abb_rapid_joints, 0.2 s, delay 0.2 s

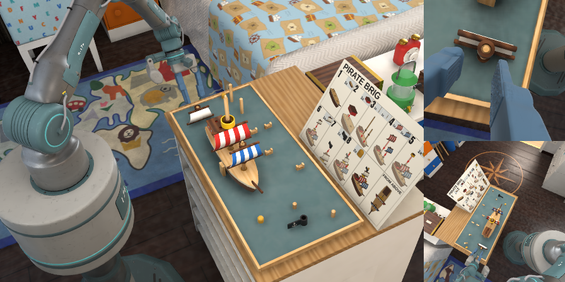R joints -56 55 92 -28 56 -30, 397 372 93, 14 -48 -87, -96 -27 0, 36. Torso joints 279. Base. Camera 425 -875 1152, 2 70 -72, 99 -13 -10
MoveAbsJ [-55.9,55.1,92.5,-27.6,55.9,-29.6], vmax, fine, tool0;
g_MoveTo 35.6;
Set_torso [279.1];
Set_base [0.0,0.0,0.0];

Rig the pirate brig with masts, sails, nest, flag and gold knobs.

MoveAbsJ [-55.4,55.4,92.7,-27.9,55.1,-29.6], vmax, fine, tool0;
Set_base [-0.1,0.2,0.0];
